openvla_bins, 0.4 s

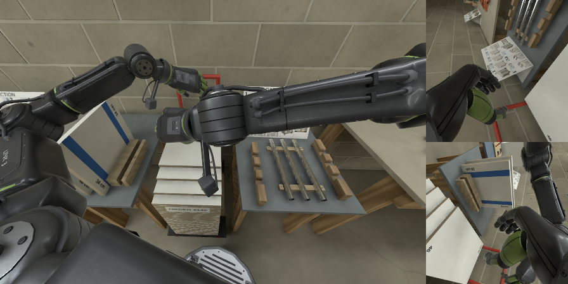R -85 -18 396, 3 1 100, -100 -3 3, 56, tips 15 11 124, 21 82 125, 4 82 125, -13 83 122, -27 85 109. L -74 -183 555, 4 2 100, -100 -4 5, 40, tips 14 -19 124, 21 -74 125, 4 -75 125, -12 -75 121, -27 -77 109. Base. Head 21 46. Camera 633, 0 -70 -72

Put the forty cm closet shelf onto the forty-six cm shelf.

128 128 128 128 128 128 148 128 128 128 128 128 128 128 128 128 128 128 128 128 128 128 128 128 128 128 128 128 106 128 128 128 128 128 128 128 128 128 128 128 128 128 128 128 97 211 129 128 128
